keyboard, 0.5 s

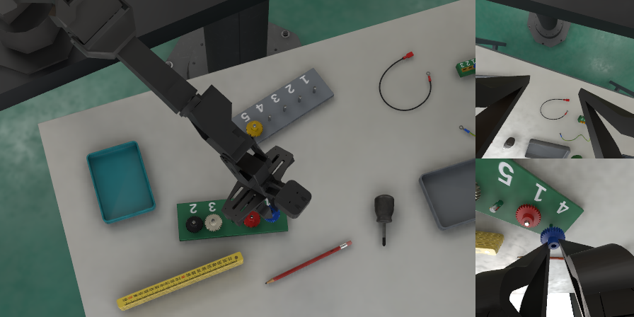R 46 1358 391, 30 92 -24, 63 0 78, 13. L 207 1241 799, -1 100 5, 93 0 38, 66. Camera 1416, -1 94 34, 100 1 0

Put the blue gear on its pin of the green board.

R> f6 x10
